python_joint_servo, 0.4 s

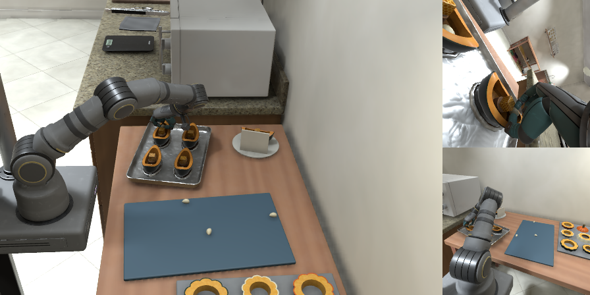R joints -8 50 36 75 19 77 -139, 377 341 898, -1 36 -93, -95 28 12, 3, tips 14 26 90, 15 48 92, 6 37 59. Torso joints 502. Base. Camera 412 -975 1746, 10 81 -58, 99 -9 5
arm.servo_j([-0.147, 0.865, 0.625, 1.307, 0.339, 1.337, -2.433])
arm.gripper.move(0.003)
arm.move_thumb(0.014, 0.026, 0.090)
arm.move_index(0.015, 0.048, 0.092)
arm.move_middle(0.006, 0.037, 0.059)
torso.move(0.502)
base.move(0.000, 0.000, 0.000)

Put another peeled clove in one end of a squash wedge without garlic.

arm.gripper.move(0.005)
arm.move_thumb(0.014, 0.025, 0.090)
arm.move_index(0.015, 0.050, 0.092)
